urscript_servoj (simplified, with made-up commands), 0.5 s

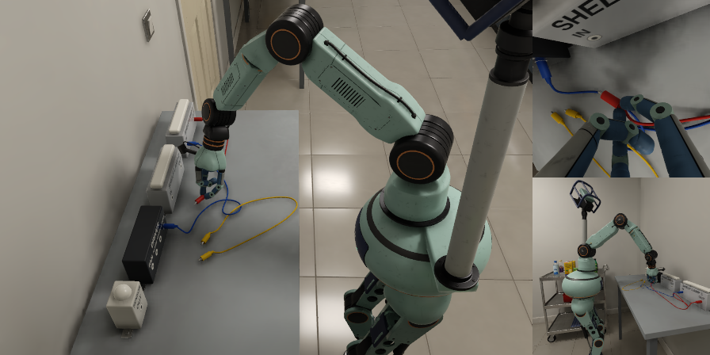R joints 24 45 97 42 37 78, 540 -139 44, 23 30 -92, -67 -64 -38, 15, tips 0 28 102, 9 2 145, -8 2 145. Torso joints 322. Base. Camera 272 828 982, 6 -74 -67, -100 -5 -4
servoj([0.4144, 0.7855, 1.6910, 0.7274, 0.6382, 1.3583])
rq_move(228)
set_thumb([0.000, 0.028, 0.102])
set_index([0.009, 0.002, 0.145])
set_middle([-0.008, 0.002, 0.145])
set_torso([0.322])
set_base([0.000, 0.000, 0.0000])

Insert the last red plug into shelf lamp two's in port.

servoj([0.3802, 0.7352, 1.8047, 0.9721, 0.4615, 1.8167])
rq_move(255)
set_index([-0.003, 0.002, 0.140])
set_middle([0.004, 0.000, 0.140])
